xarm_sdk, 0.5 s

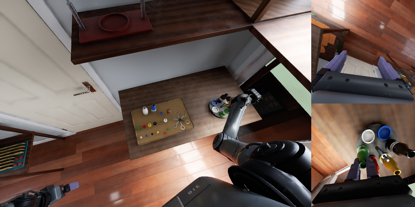R 186 -681 144, 0 0 -100, 81 -59 0, 21. L 301 438 252, 0 0 -100, 0 100 0, 94. Base. Head -31 66. Camera 211 -31 944, 35 -22 -91, -52 -85 0
right.set_servo_cartesian([185.6, -681.3, 144.4, -179.9, 0.1, 54.0])
right.set_gripper_position(190)
left.set_servo_cartesian([301.2, 438.0, 251.6, 180.0, 0.0, 180.0])
left.set_gripper_position(850)
base.move(0.0, 0.0, 0.0)
head.move(-31.4, 65.6)

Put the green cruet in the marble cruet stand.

right.set_servo_cartesian([185.5, -681.2, 131.5, -179.9, 0.1, 54.0])
right.set_gripper_position(2)
head.move(-31.3, 65.6)
